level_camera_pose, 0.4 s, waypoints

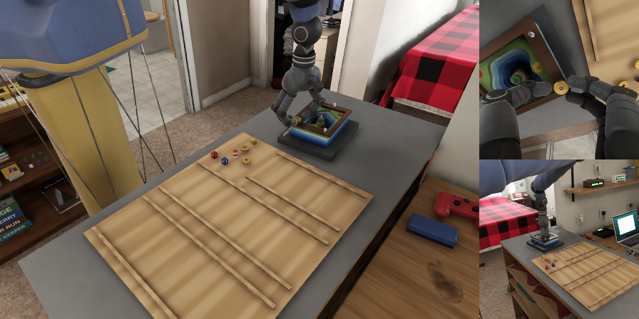R 157 499 796, 0 100 0, -93 0 -38, 24, tips 0 -24 158, 15 23 160, -15 22 160. Camera 1438, -2 63 78, 100 4 0
R539625449500600500407500462024t500500500i500500500m500500500

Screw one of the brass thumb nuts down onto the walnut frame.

R539625449500600501465501406024m500501500
